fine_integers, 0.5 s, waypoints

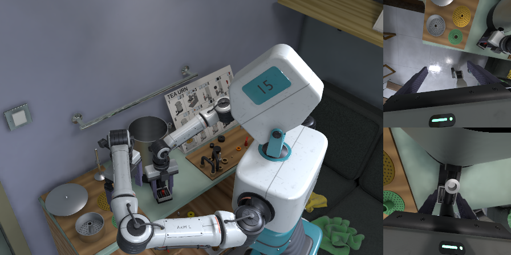R 512 -19 23, 0 0 -100, -61 -79 0, 57. L 478 240 291, 0 0 -100, 0 -100 0, 128. Base. Camera -160 923 1384, 37 -66 -65, -86 -51 1
51210,-1932,2290,29693,-10149,2,5675,47792,24000,29101,31412,8,16,12800,0,0,0

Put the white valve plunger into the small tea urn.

51167,-1937,2213,29712,-10192,14,6775,47806,24000,29097,31412,8,13,12800,-1,-3,-2
